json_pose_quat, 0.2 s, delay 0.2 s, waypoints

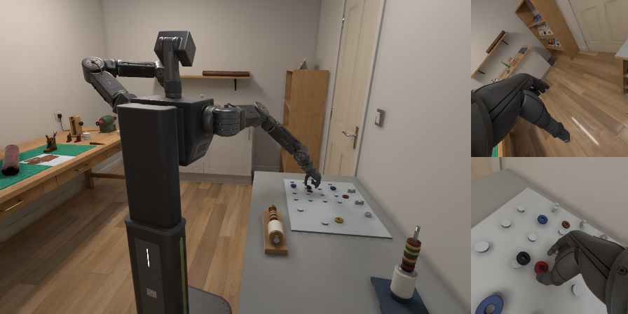R 525 -496 51, 17 19 -97, 16 -97 -16, 25, tips 13 13 105, 13 65 106, 5 36 62, -8 34 55, -18 33 50. L 443 266 433, 0 0 -100, -100 0 0, 81, tips 13 10 103, 18 -89 104, 3 -89 105, -11 -90 102, -24 -88 86. Base. Camera -818 -607 626, 88 35 -31, 38 -93 2
{"right": {"position": [0.525, -0.496, 0.051], "rotation": [0.088, -0.989, -0.074, -0.093], "gripper": 0.025, "thumb": [0.013, 0.013, 0.105], "index": [0.013, 0.065, 0.106], "middle": [0.005, 0.036, 0.062], "ring": [-0.008, 0.034, 0.055], "little": [-0.018, 0.033, 0.050]}, "left": {"position": [0.443, 0.266, 0.433], "rotation": [0.001, 0.708, -0.707, 0.000], "gripper": 0.081, "thumb": [0.013, 0.010, 0.103], "index": [0.018, -0.089, 0.104], "middle": [0.003, -0.089, 0.105], "ring": [-0.011, -0.090, 0.102], "little": [-0.024, -0.088, 0.086]}, "base": [0.000, 0.000, 0.000]}

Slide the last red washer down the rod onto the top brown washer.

{"right": {"position": [0.525, -0.496, 0.050], "thumb": [0.012, 0.014, 0.105], "ring": [-0.008, 0.034, 0.054], "little": [-0.017, 0.033, 0.050]}, "left": {"position": [0.443, 0.265, 0.433]}, "base": [-0.001, 0.000, 0.000]}
